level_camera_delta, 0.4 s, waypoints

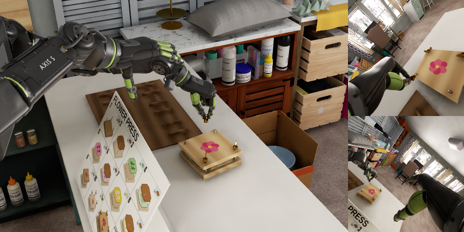R -61 453 864, 34 91 26, 72 -42 55, 96, tips 15 -12 123, 21 106 124, 4 107 125, -13 107 122, -28 105 102. L 74 766 1197, 12 99 1, -99 12 5, 0, tips 15 -42 124, 17 -54 126, 6 -45 63, -10 -42 56, -22 -41 51. Base. Camera 870, -2 54 84, 100 4 0

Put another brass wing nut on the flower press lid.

R499500500500500500500t499500500i500500500m500500500r500500500l499500500 L528506491499512499501t503486495i502514495m500500500r500500501l501501501 B500500500
